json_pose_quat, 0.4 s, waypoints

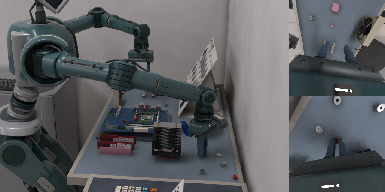R 560 -398 17, 1 0 -100, -73 -69 0, 12. L 453 189 124, 1 1 -100, -96 28 0, 48. Base. Camera 101 -1721 708, 18 93 -33, 98 -19 0
{"right": {"position": [0.560, -0.398, 0.017], "rotation": [0.001, -0.919, 0.395, -0.003], "gripper": 0.012}, "left": {"position": [0.453, 0.189, 0.124], "rotation": [0.004, -0.599, 0.801, 0.000], "gripper": 0.048}, "base": [0.000, 0.000, 0.000]}

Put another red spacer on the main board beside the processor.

{"right": {"position": [0.560, -0.398, 0.027], "gripper": 0.000}, "left": {"position": [0.453, 0.190, 0.124]}}
